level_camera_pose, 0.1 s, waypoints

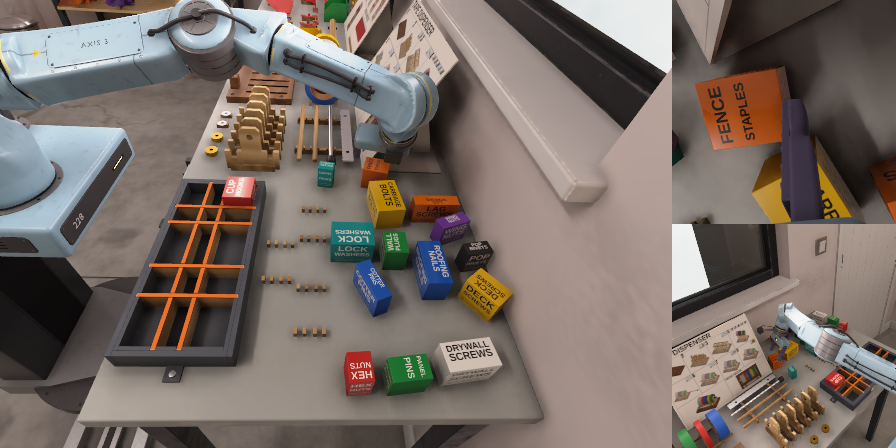R 143 431 605, 10 88 46, 98 0 -22, 68. Base. Camera 510, 4 73 69, 100 -6 0
R536608401510588546598500478068 B500500500

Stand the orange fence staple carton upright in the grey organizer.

R536613401510588546598500480068
